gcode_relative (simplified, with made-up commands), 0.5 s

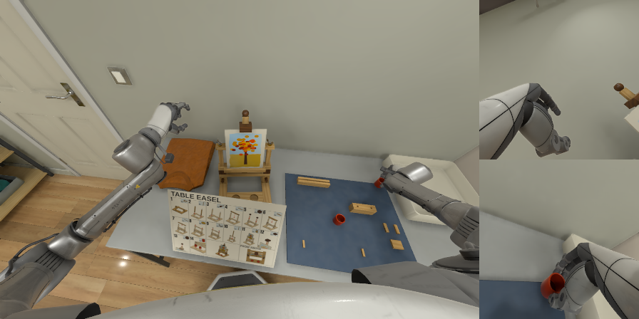R 516 -780 56, -2 -1 -100, 72 -69 0, 32, tips 14 24 134, 26 73 136, 7 71 135, -11 44 62. L 664 129 418, 71 -38 -60, -54 26 -80, 28, tips 14 -20 134, 16 -82 135, 7 -47 80, -11 -44 71. Base. Camera 130 -10 824, 62 -6 -79, -11 -99 0

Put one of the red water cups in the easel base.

T1 G91 G1 X-33.2 Y96.8 Z22.9 A2.2 B17.4 C19.8 S16.6
T1 M100 (thumb) 1.0 3.1 -1.0
T1 M100 (index) -0.6 -1.9 -0.1
T1 M100 (middle) -0.7 -1.1 -0.9
T1 M100 (ring) 0.0 2.2 -1.2
T2 G91 G1 X0.0 Y0.0 Z0.0 A0.0 B0.0 C0.0 S28.4
